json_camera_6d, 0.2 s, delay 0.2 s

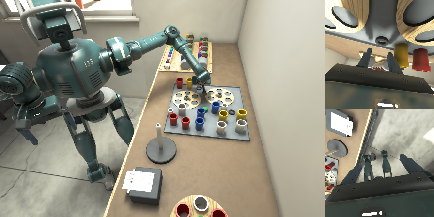R -349 79 593, 6 72 69, -88 36 -30, 110. L 243 -167 1210, 11 2 99, -99 -2 11, 45. Base. Camera 777, -6 -72 -69
{"right": {"position": [-0.349, 0.079, 0.593], "rotation": [0.463, 0.589, -0.662, -0.884, 0.361, -0.297], "gripper": 0.110}, "left": {"position": [0.243, -0.167, 1.210], "rotation": [-0.023, 1.000, -0.018, -0.994, -0.020, 0.111], "gripper": 0.045}, "base": [0.000, 0.000, 0.000]}

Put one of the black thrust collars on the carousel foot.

{"right": {"position": [-0.349, 0.079, 0.593], "rotation": [0.463, 0.589, -0.662, -0.884, 0.361, -0.297], "gripper": 0.110}, "left": {"position": [0.244, -0.146, 1.229], "rotation": [-0.022, 1.000, -0.022, -0.993, -0.020, 0.113], "gripper": 0.045}, "base": [0.000, 0.000, 0.000]}
